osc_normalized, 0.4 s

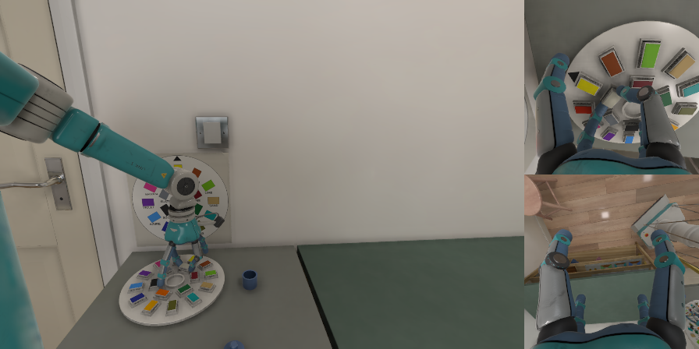R 360 -454 404, 0 0 -100, 0 100 0, 126, tips 0 -73 123, 72 0 123, 0 72 123, -72 0 123. L 343 598 24, -2 -1 -100, 36 -93 0, 22, tips 0 18 123, 75 0 121, 0 -18 123, -75 0 122. Base. Head 49 15. Camera 137 70 399, 64 73 -25, 75 -66 0

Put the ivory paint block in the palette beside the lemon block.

[0.000, 0.000, 0.000, 0.000, 0.000, 0.000, -1.00, 0.000, 0.000, 0.000, 0.000, 0.000, 0.000, 0.000, 0.000, 0.000, 0.000, 0.000, 0.000, 0.000, 0.001, 0.002, 0.000, 0.000, 0.000, 0.56, 0.000, 0.085, 0.029, 0.000, 0.000, 0.000, 0.000, -0.104, 0.041, 0.000, 0.000, 0.000, 0.000, 0.000, 0.000, 0.000, 0.000]
